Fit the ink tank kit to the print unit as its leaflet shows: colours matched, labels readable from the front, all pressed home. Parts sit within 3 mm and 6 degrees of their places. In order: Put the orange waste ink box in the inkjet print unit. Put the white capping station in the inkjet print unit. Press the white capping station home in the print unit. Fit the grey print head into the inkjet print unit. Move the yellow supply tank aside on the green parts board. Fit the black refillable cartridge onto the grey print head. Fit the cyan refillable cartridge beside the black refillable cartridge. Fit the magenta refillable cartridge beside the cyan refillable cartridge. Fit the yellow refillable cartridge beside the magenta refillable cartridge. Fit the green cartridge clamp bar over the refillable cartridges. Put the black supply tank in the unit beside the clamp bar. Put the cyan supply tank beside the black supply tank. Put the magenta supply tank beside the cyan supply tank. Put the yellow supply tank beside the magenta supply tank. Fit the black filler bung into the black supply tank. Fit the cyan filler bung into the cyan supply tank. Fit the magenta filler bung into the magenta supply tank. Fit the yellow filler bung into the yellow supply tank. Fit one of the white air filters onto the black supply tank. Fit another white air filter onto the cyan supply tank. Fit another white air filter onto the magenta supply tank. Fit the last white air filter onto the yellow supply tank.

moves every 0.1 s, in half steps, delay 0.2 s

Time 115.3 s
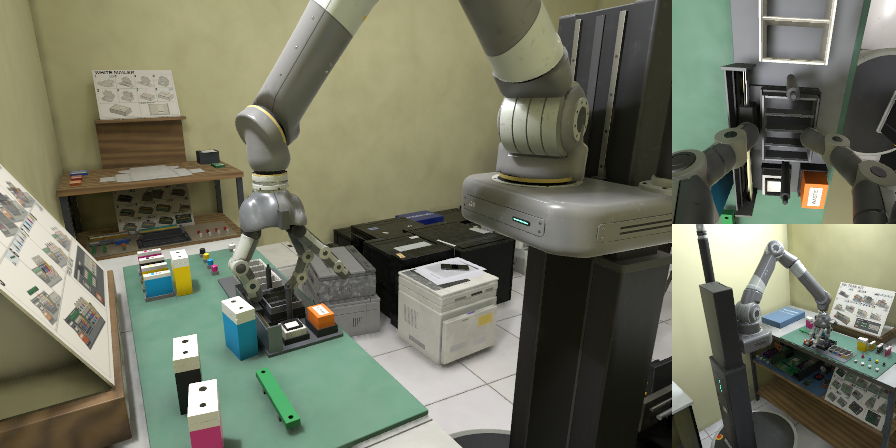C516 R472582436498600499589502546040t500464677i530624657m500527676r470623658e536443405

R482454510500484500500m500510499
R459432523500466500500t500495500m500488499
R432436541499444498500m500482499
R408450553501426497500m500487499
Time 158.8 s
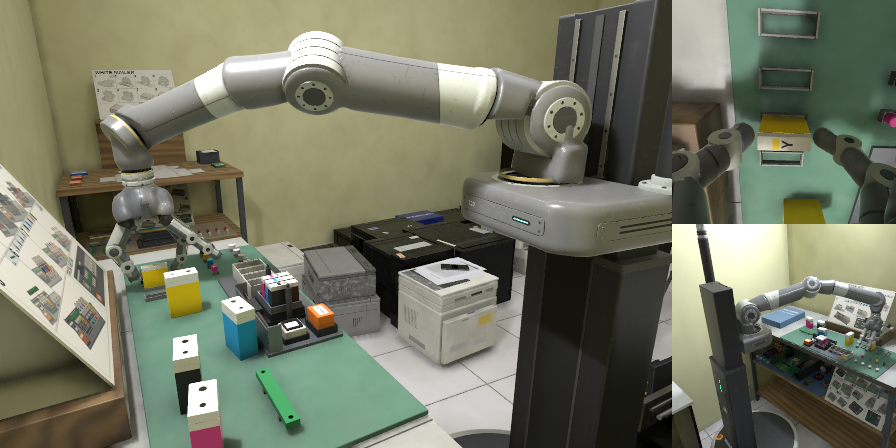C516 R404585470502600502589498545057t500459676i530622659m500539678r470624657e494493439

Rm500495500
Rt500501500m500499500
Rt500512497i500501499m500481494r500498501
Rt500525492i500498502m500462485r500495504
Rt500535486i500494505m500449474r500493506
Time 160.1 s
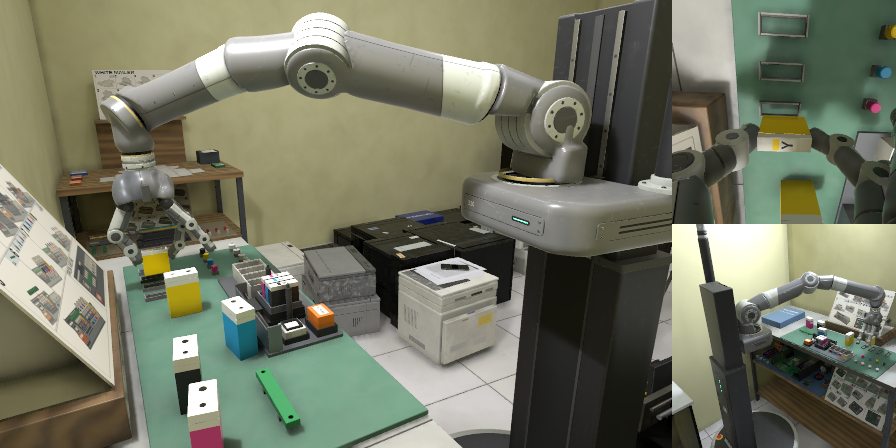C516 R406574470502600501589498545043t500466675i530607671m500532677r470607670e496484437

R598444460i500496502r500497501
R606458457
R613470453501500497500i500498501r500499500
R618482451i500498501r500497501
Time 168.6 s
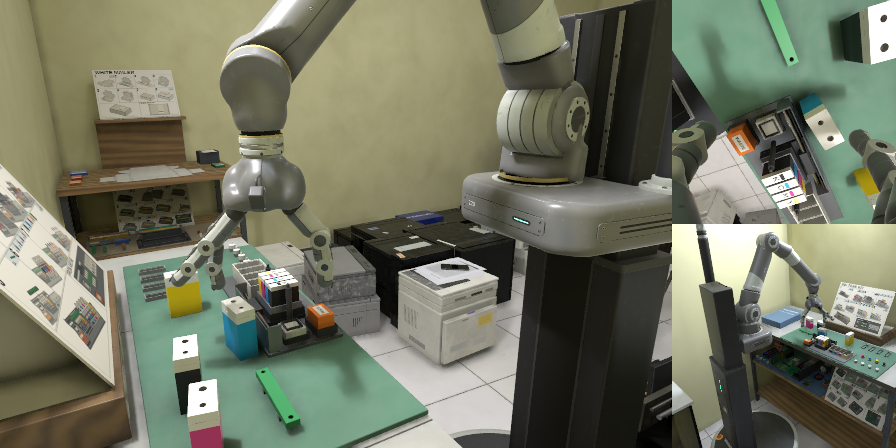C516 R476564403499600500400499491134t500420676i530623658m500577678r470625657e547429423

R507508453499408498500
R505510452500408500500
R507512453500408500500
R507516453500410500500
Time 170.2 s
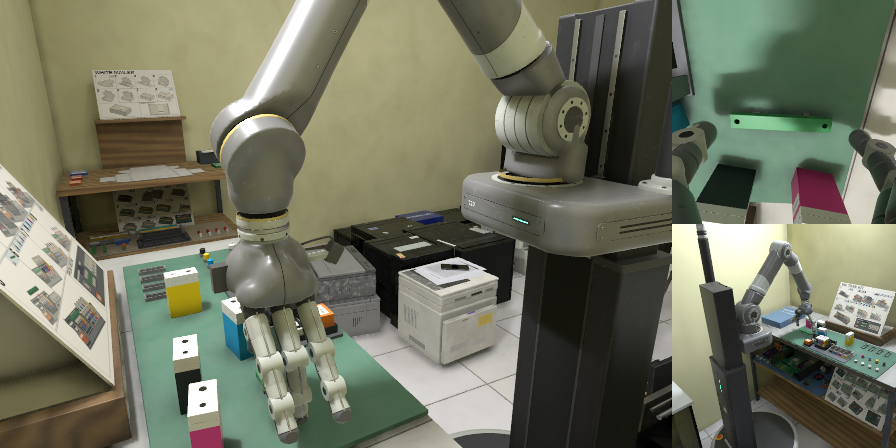C516 R480583374500600500546500411134t500420676i530623658m500577678r470625657e530441419

R499526503e492512488
R500532500
R499528498
R501518502
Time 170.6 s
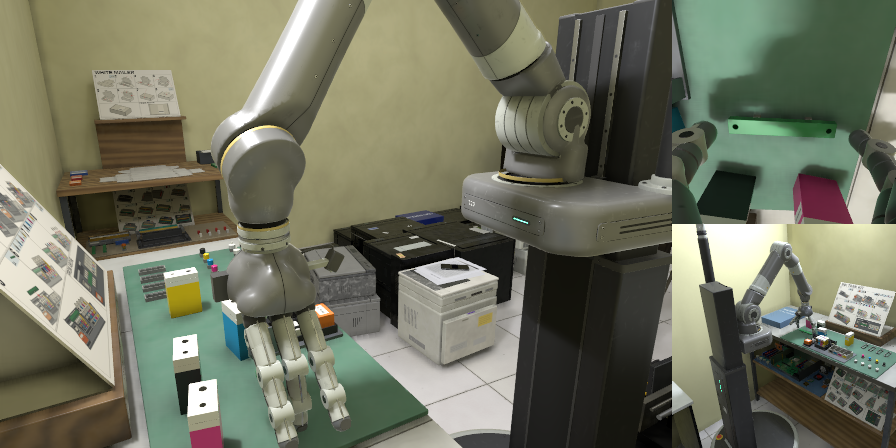C516 R480587375500600500546500411134t500420676i530623658m500577678r470625657e528443418

R501510502
hold
hold
hold
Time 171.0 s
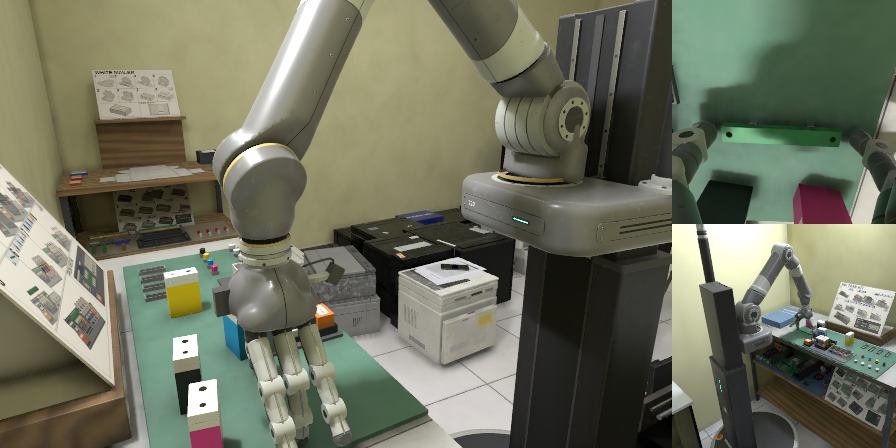C516 R480591375500600500546500411134t500420676i530623658m500577678r470625657e527445416

Rt500506500m500494500
hold
Rm500494500
Rm500494500
Rt500501500m500494500
Rt500502500m500494500
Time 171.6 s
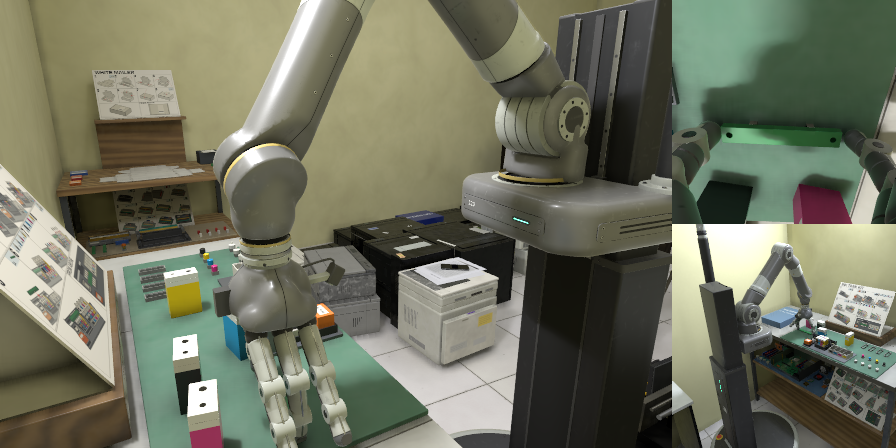C516 R480590375500600500546500411122t500426676i530623658m500571678r470625657e527445416

Rt500504500m500494500
Rt500506501i500501499m500489501r500499501
Rt500521502i500498502m500466499r500494505
Rt500536500i500494505m500446492r500493506
R500490500t500541499i500491507m500441489r500492506
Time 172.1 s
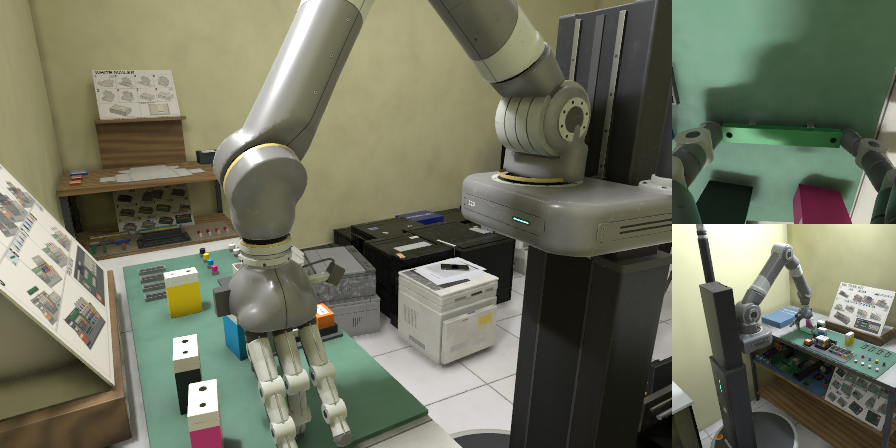C516 R480590375500600500546500411114t500427676i530622659m500565678r470623658e527445416

R500474500t500543497i500491507m500440487r500492506
R498450507500508500500t500543497i500494504r500492506
R498426518500524500500i500498502r500492505
R497422533500548500500m500439487r500492505
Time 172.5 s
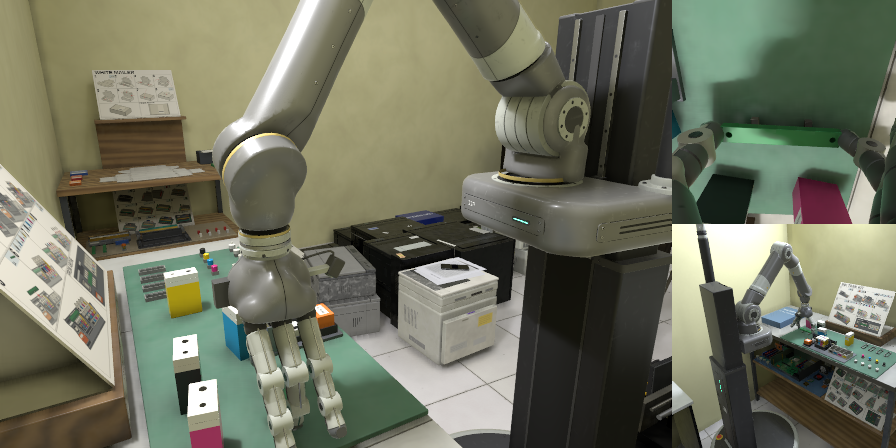C516 R480585375500600500543500410113t500428676i530609670m500564678r470613666e530442418

R496436550499574498500i500501499r500492505
R494454561499590498500i500499501r500492505
R491466567502594499500i500496502r500492504
R493474566502594499500
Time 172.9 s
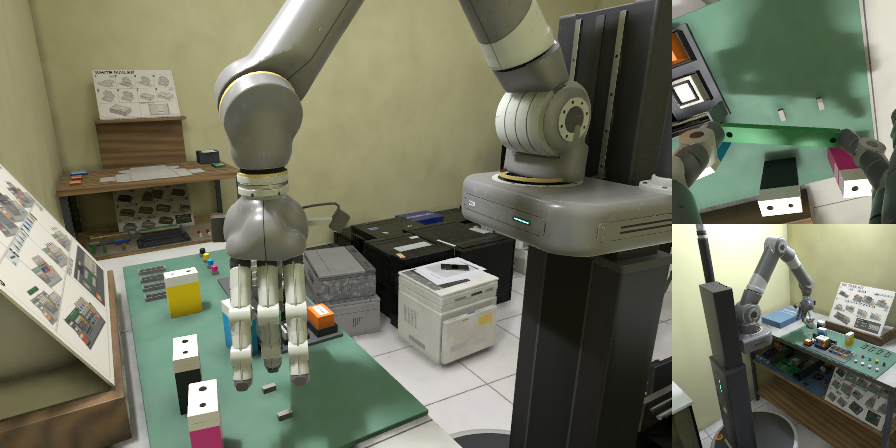C516 R479571383500600499502499400112t500428676i530608670m500564678r470604672e537434422

R492480564500592500500i500498501r500496502
R493486566500592500500i500496502r500496502
R493488566499594498500
R493490566501594497500
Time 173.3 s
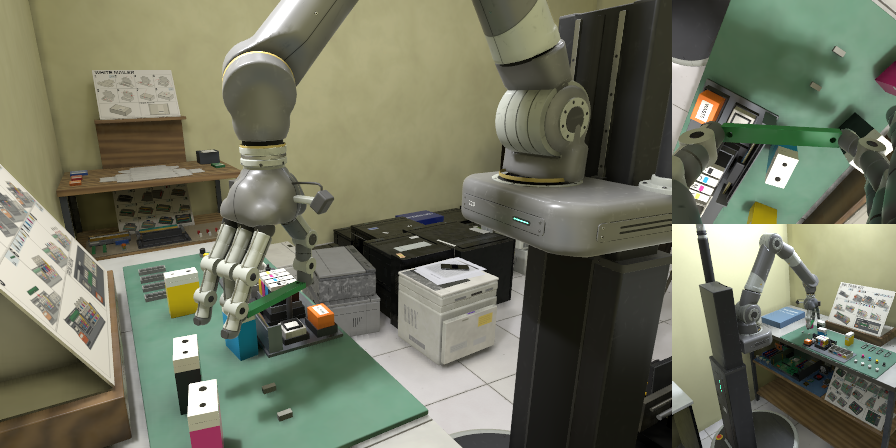C516 R477566398499600500435499424112t500428676i530605672m500564678r470597675e544430426

R492492564502592499500i500496502r500499500
R492496564500592500500
R493498566500594500500
R491500567502592499500
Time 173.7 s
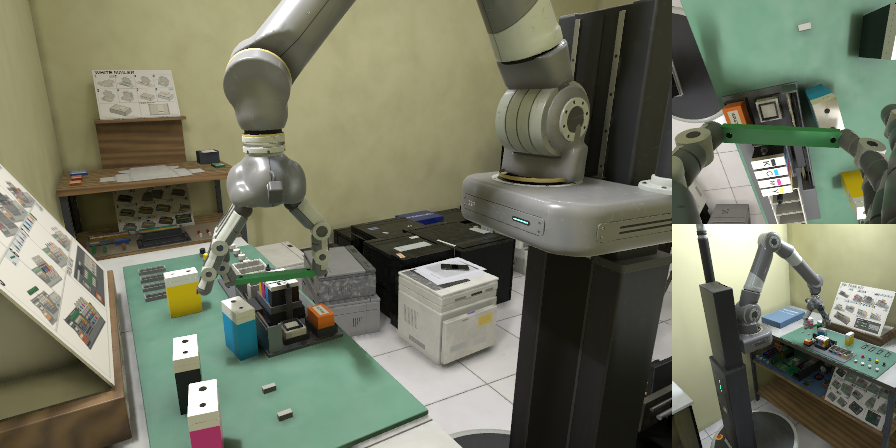C516 R475564413500600500401500488112t500429676i530600674m500564678r470594677e546428427

R492504564502592499500i500498501
R494512563500592500500e492508488
R492518564500592500500
R493524553502574499500
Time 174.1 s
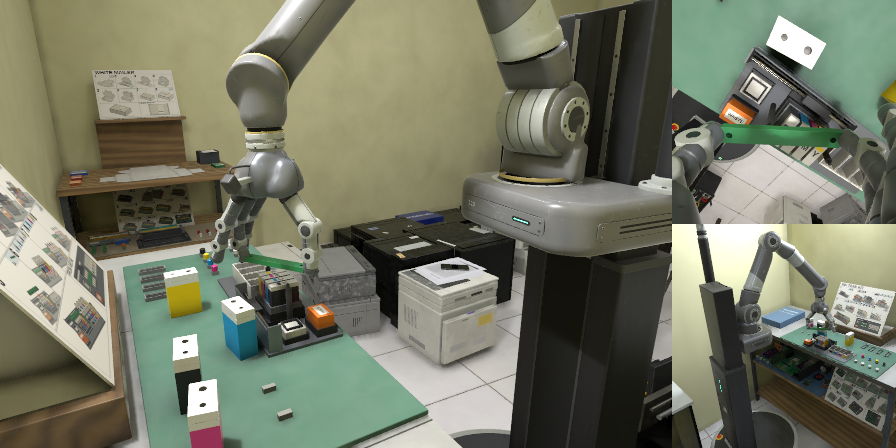C516 R474564427500600500418501557112t500429676i530598675m500564678r470594676e546428427

R497530533503544501500
R501524515501520502500
R499510504
hold
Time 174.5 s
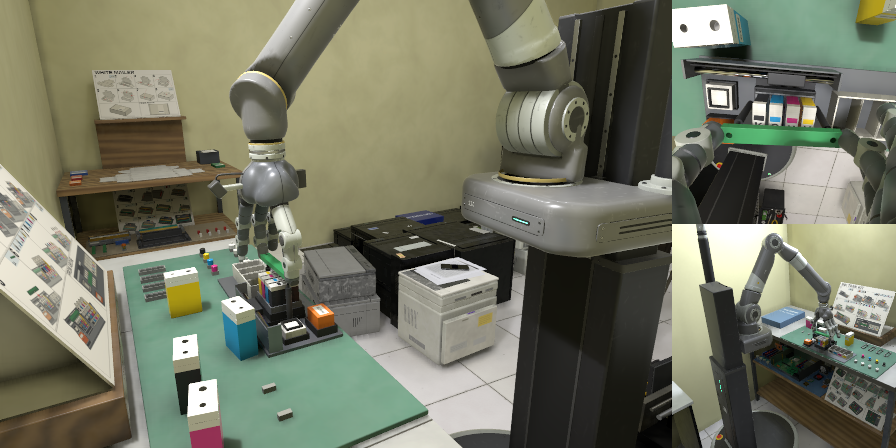C516 R473570437501600500453500588112t500429676i530597676m500564678r470594676e542431424

hold
hold
R502502499501500502500
R502506499499500503500
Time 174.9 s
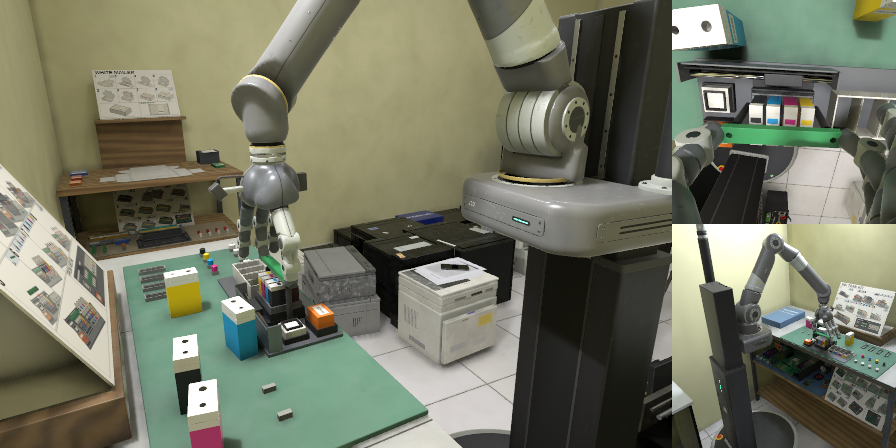C516 R473571437500600500454500589112t500429676i530597676m500564678r470594676e541431424

R502508499
R502506499
R500506500
R500506500
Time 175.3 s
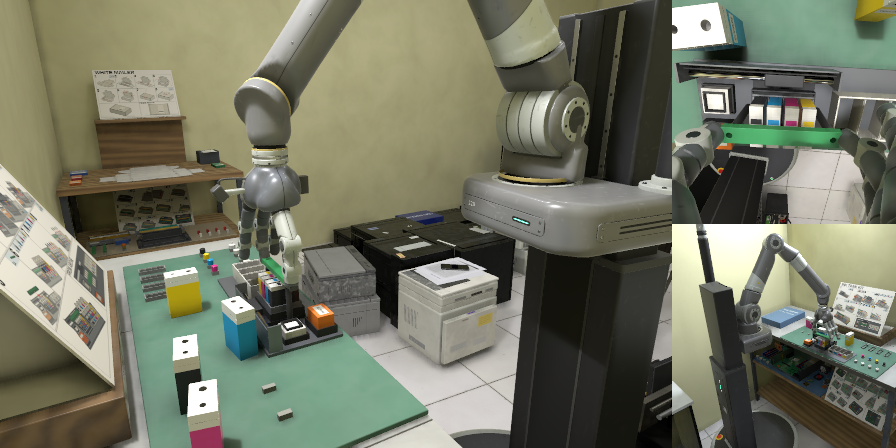C516 R473572437499600499454500589112t500429676i530597676m500564678r470594676e541432425

R500506500
R500506500
hold
hold
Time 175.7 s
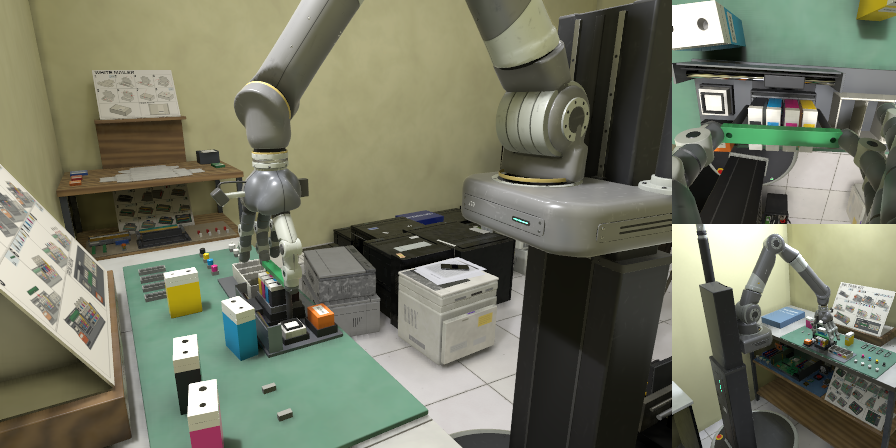C516 R473573437499600499454500589112t500429676i530597676m500564678r470594676e540432424

R502500499
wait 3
R500502500
R500506500
hold
R500508500
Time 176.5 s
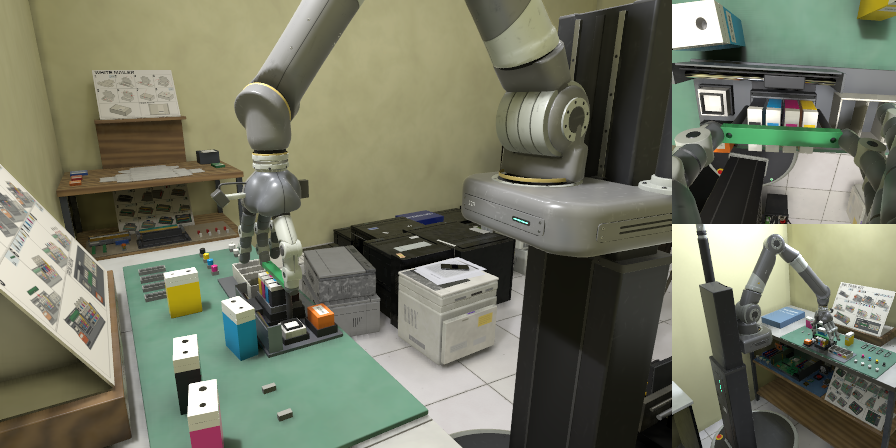C516 R473574437499600499454500589112t500429676i530597676m500564678r470594676e540432424

R502512499
R502516499
R500520500
R500522500
R502522499
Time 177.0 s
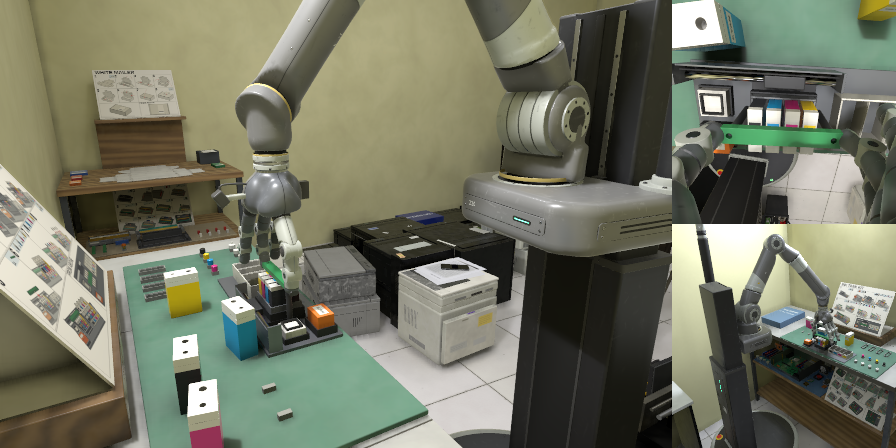C516 R473574437498600499454500589112t500429676i530597676m500564678r470594676e539432424

R502520499
R502512499
R502504499
R502498499
R502494499
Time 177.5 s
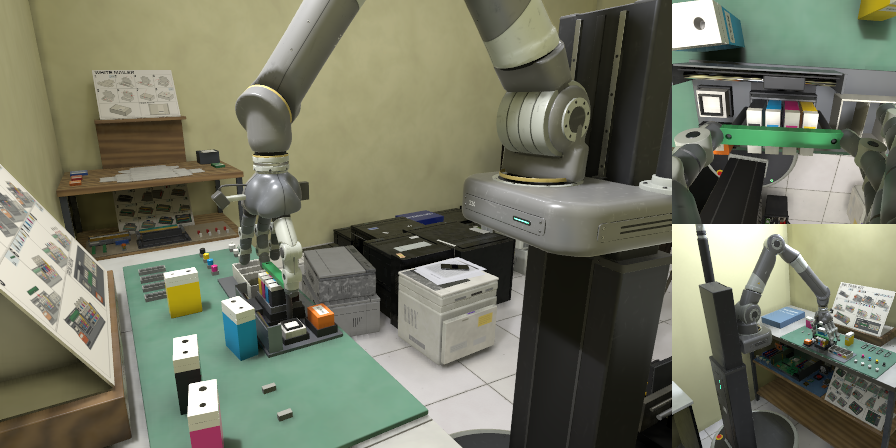C516 R473574437498600499454500589112t500429676i530597676m500565678r470594676e539433424

R502492499
hold
hold
Rt500521501m500467498
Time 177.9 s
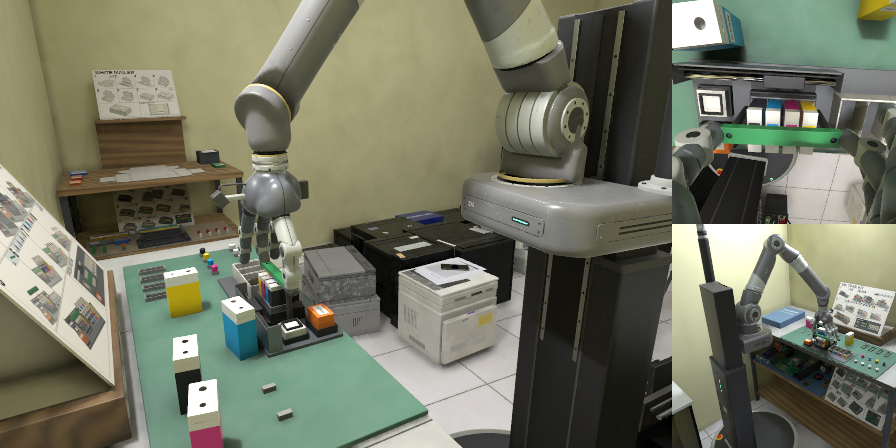C516 R473574437499600500454500589112t500429676i530597676m500564678r470594676e540432424

Rt500501500m500500501
Rt500499500m500501500
Rt500497500m500502500
Rt500496501m500502500
Rt500493501i500508496m500508500r500509496
Rt500496500i500516491m500508500r500517491
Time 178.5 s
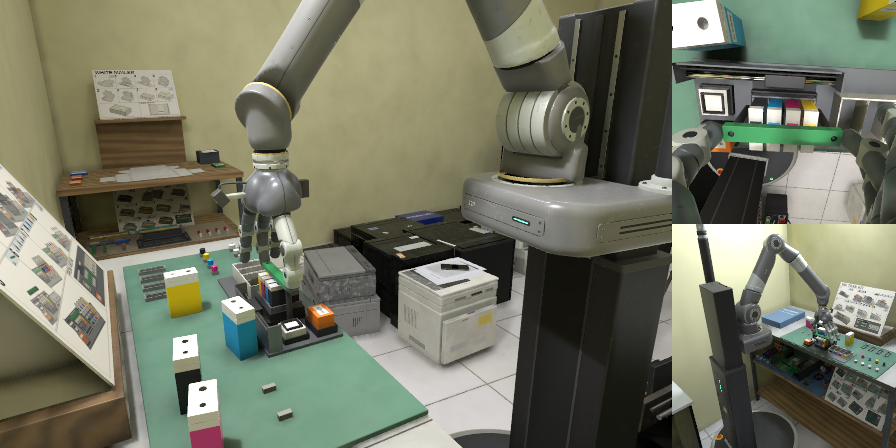C516 R473573437499600499454500589118t500427675i530597676m500568678r470594676e540432424

Rt500499500i500516490m500505500r500517490
R500496500i500513491r500516489
R500490500i500510492r500514490
R500480500i500510492r500510492
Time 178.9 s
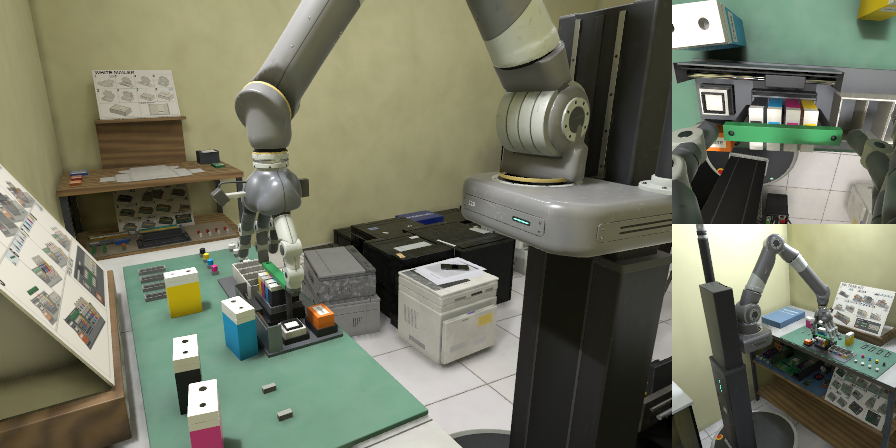C516 R473573437499600499454500589130t500422676i530610668m500576678r470609669e540432424

R500474500i500508494r500506495
R500474500r500503497
R500482500
R500490500i500501499
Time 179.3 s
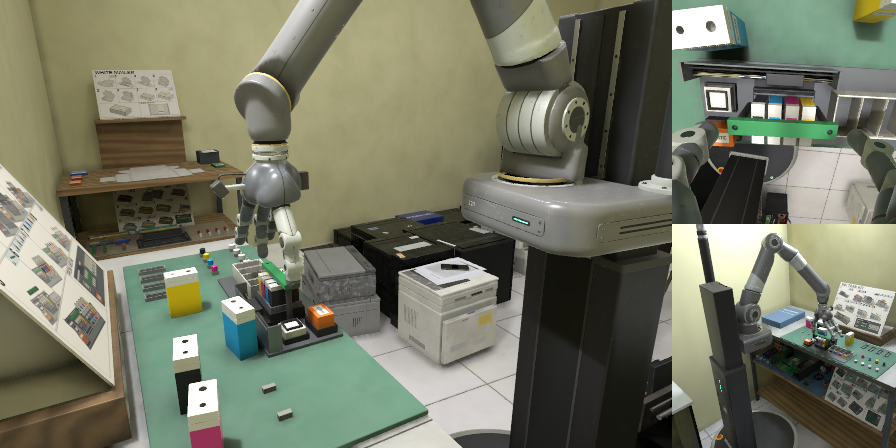C516 R473568437499600499454500589130t500422676i530624658m500576678r470623658e544430425

hold
hold
hold
R497494492500502500500t500508500m500492500
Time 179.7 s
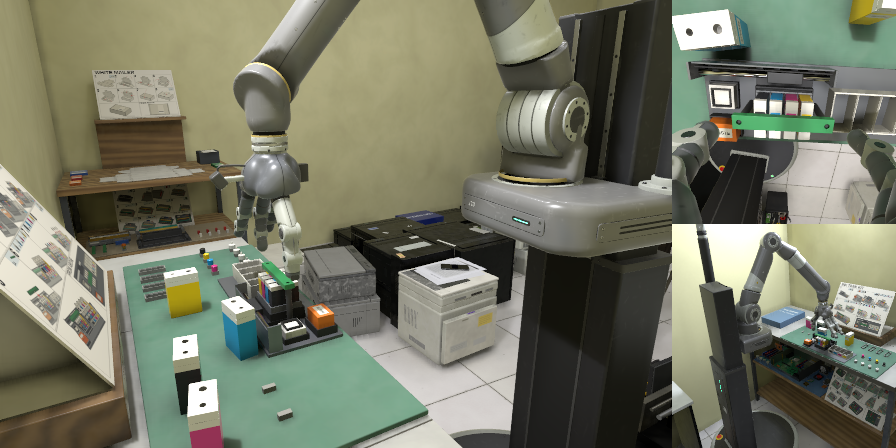C516 R473566437499600499454500589130t500422676i530623658m500576678r470624657e545429426

R494488483t500511500m500488500
R488488470500502500500t500510500m500488500
R483490457t500507500m500488500
R479492444502504499500t500505500m500488500
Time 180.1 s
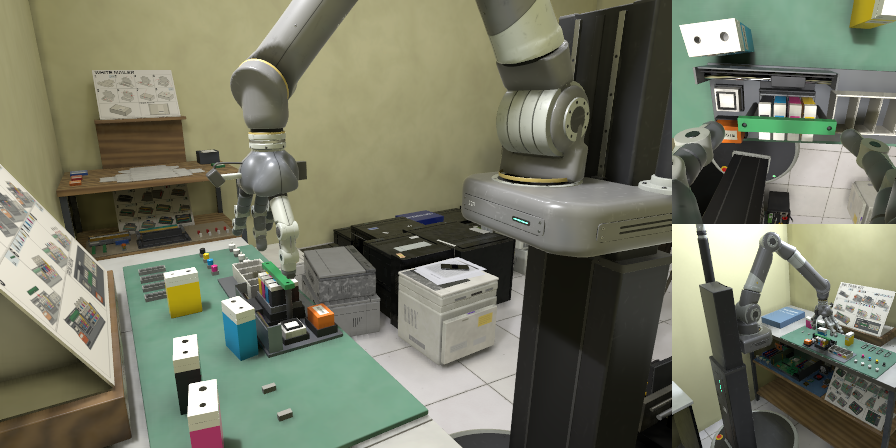C516 R472565434499600499455500589113t500430676i530623658m500567678r470624657e545429425

R475494434502506499500t500505500m500488500
R474498431500504500500t500507500m500488500
R474498431500504500500t500509500m500489500
R474500431501506502500t500510500m500495500
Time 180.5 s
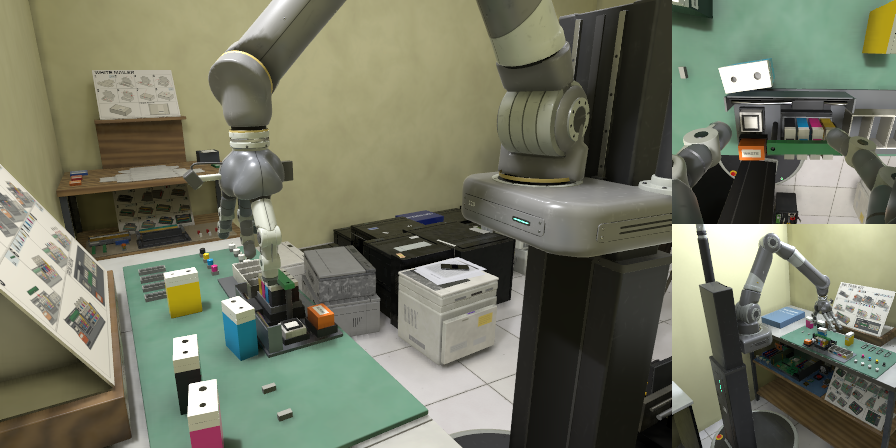C516 R467563421499600500458499591094t500436676i530623658m500552678r470624657e544431419

R475500428501506502500t500509500m500496500
R473502429500504500500t500509500
R473504429500504500500t500510500
R474506431500504500500t500503499i500501499m500492499r500500501
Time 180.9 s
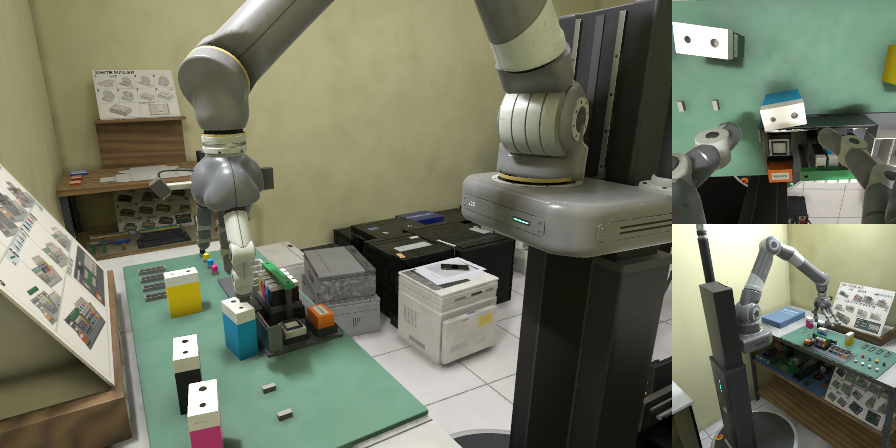C516 R460563404499600501462499593074t500447676i530623658m500544678r470624657e541437409

R474506431500504500500t500514498i500498502m500476495r500496504
R475508434500506500500t500503500i500501499m500497500r500501500
R477510438i500503497m500508501r500501499
R480512450501504502500i500503497
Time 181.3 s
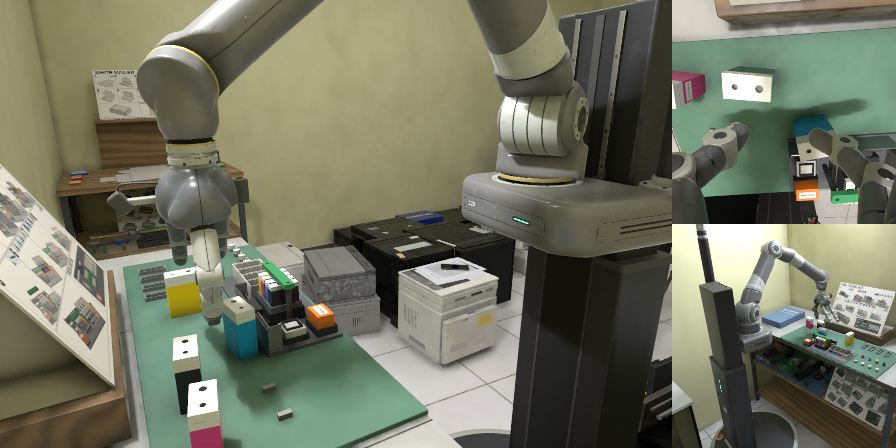C516 R455565388500600502466498594049t500457675i530622660m500529676r470623659e538444401

R484512461i500503497
R491514474r500503497
R495512487i500504496
R498508494
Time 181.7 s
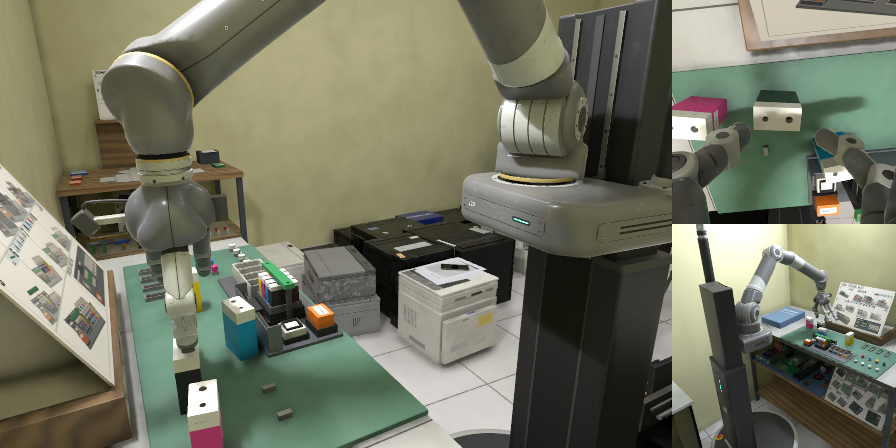C516 R451567380499600503468497595064t500455676i530622660m500542678r470622660e536449397

Rr500504496
hold
hold
R501514502500502500500
R501530502
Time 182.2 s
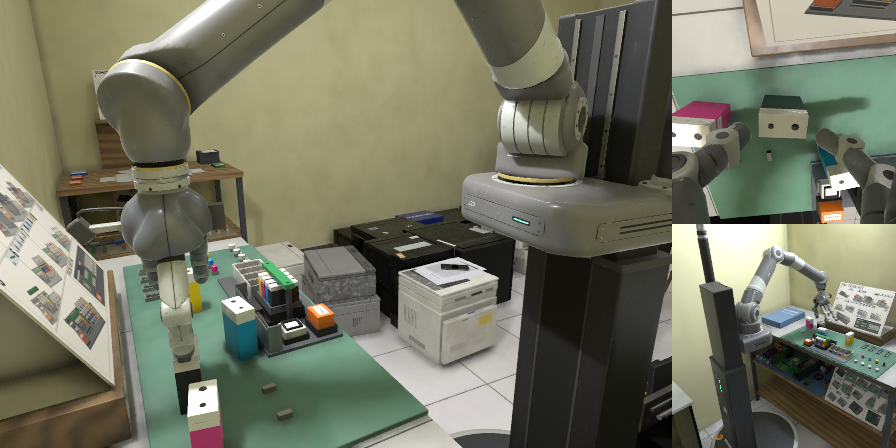C516 R451569378499600502468497595064t500455676i530622659m500542678r470622659e535451396

R498538501
R500534500
R500522500
R501512502
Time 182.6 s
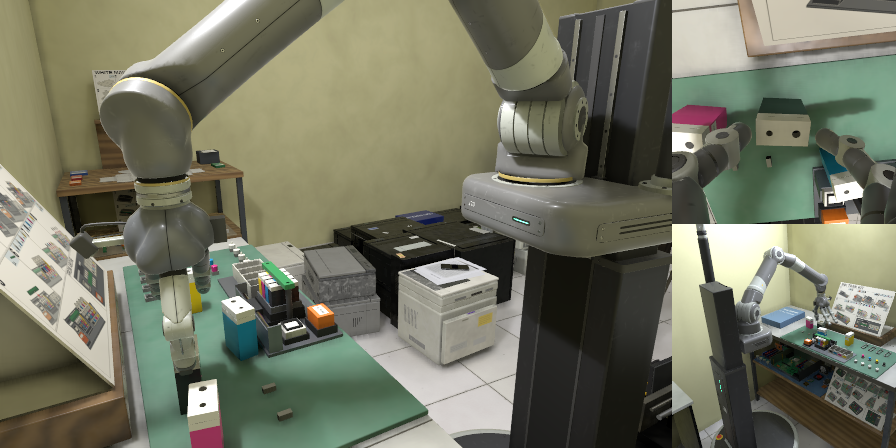C516 R451574378499600503469497595064t500455676i530622659m500542678r470622659e533453395

hold
hold
hold
Rt500505499i500503497m500495500r500503497
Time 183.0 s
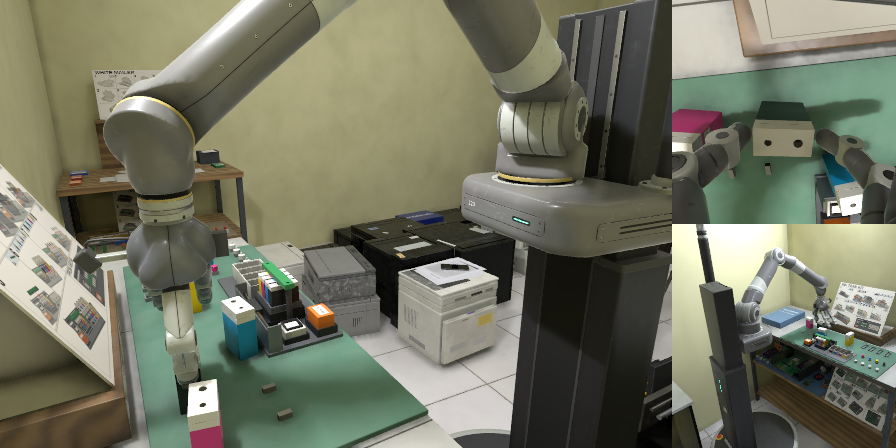C516 R451578379499600502469497595064t500455676i530622659m500542678r470622659e532454394

hold
Rt500505500
Rt500505500i500503497m500495500
Rt500499500m500495500
Rt500499500
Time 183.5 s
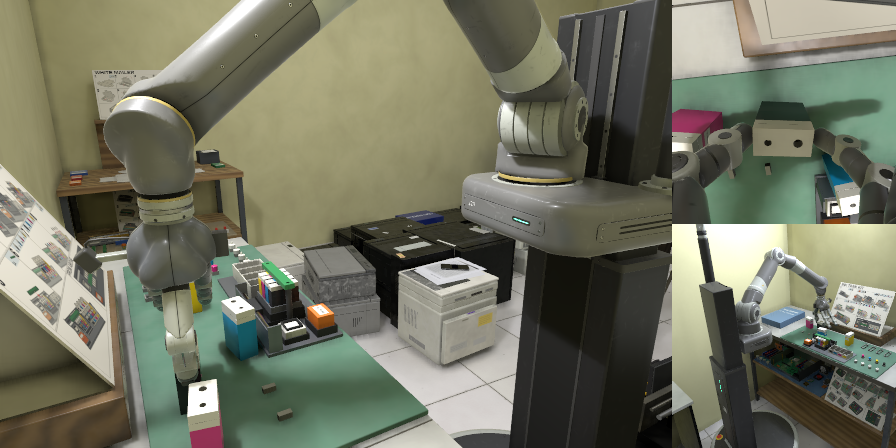C516 R451578379499600502469497595055t500459676i530621660m500538678r470621660e532454394

Rt500513498i500502498m500482496r500502498
Rt500527493i500499501m500464487r500498501
R499500498t500538487i500495504m500451477r500495504
Rt500536487i500493505r500494505
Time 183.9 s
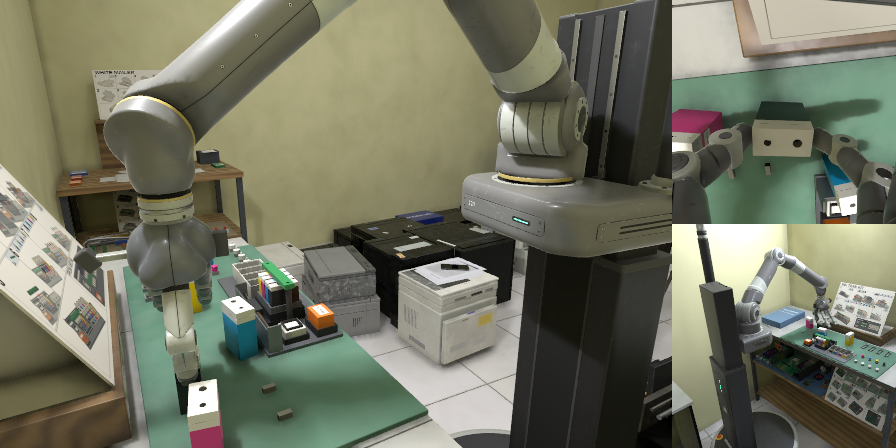C516 R451578379499600502469497595051t500460676i530620661m500534678r470620661e532454394

R500490500t500537486i500492506m500449475r500495504
R501472502i500492505r500496503
R500448506500502500500t500536487i500492505
R503426516500508500500
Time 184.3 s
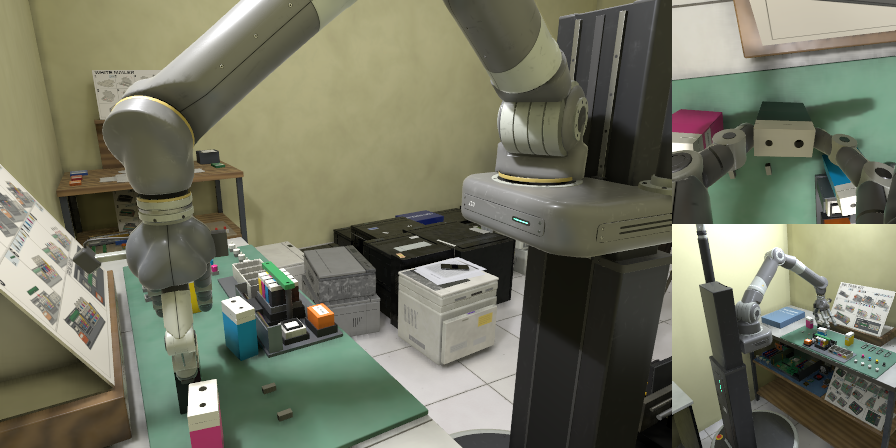C516 R451577378499600502469497595049t500463675i530613667m500535678r470612667e533454394

R508420542499522498500i500493504r500498501
R512426578499540498500
R516440607500554500500i500494503
R519454616502560499500i500496502r500497502
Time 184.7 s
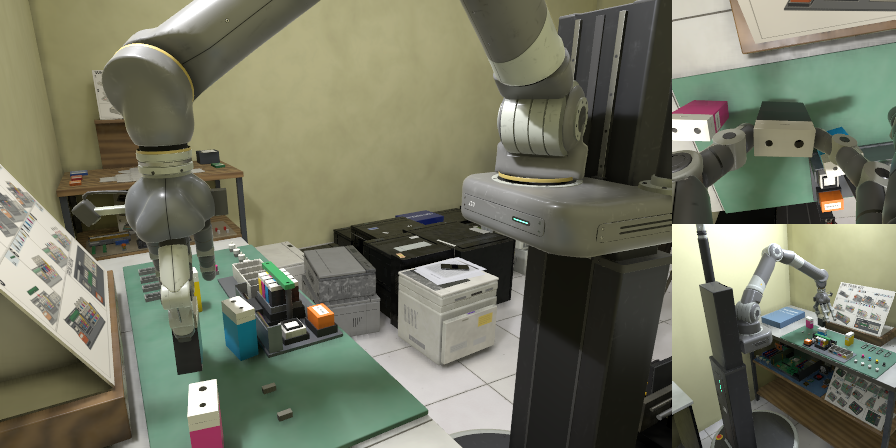C516 R452563383499600502477498597049t500463675i530605672m500535678r470609670e537447398

R521466622501564497500i500496502r500495503
R518476627501566497500
R519484629502566499500i500497501r500498501
R520490626502566499500r500499501
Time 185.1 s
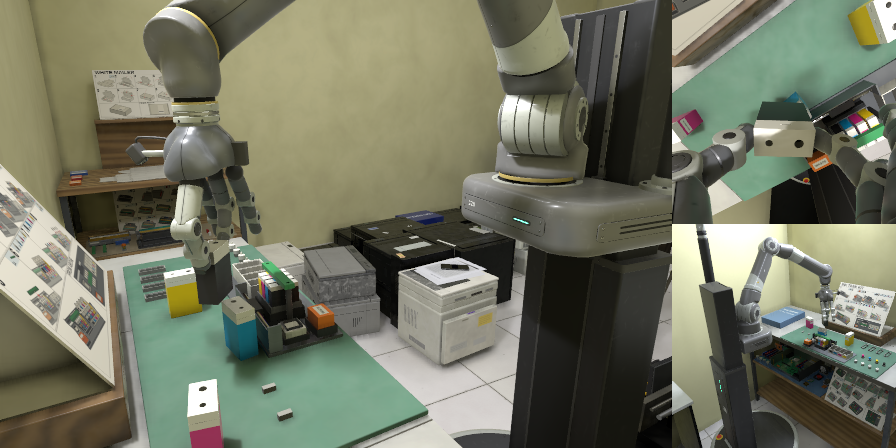C516 R456551411500600502528498596049t500463675i530598675m500535678r470604672e544436408

R520498626502566499500
R518504627502564499500i500499500r500500499
R518516612501558497500r500504497
R516528588502546499500r500503498
